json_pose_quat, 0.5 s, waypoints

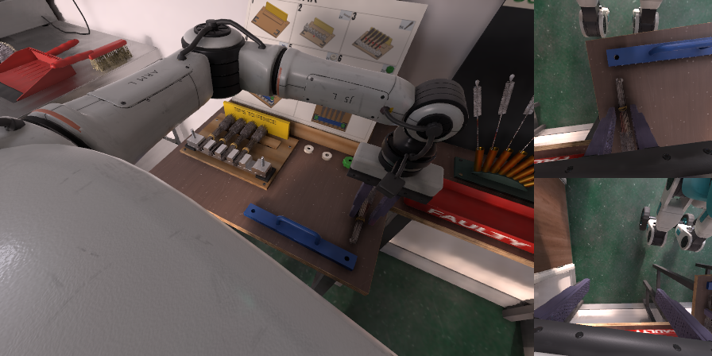R 330 -345 224, 0 0 -100, 0 100 0, 128. L 445 29 29, 0 0 -100, -18 98 0, 29. Base. Head 38 52. Camera 130 46 455, 49 38 -78, 62 -79 0
{"right": {"position": [0.330, -0.345, 0.224], "rotation": [0.000, 0.000, -1.000, 0.000], "gripper": 0.128}, "left": {"position": [0.445, 0.029, 0.029], "rotation": [0.000, 0.088, -0.996, 0.001], "gripper": 0.029}, "base": [0.000, 0.000, 0.000], "head": [0.663, 0.902]}

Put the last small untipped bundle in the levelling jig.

{"left": {"position": [0.445, 0.029, 0.015], "rotation": [-0.001, 0.088, -0.996, 0.002]}}
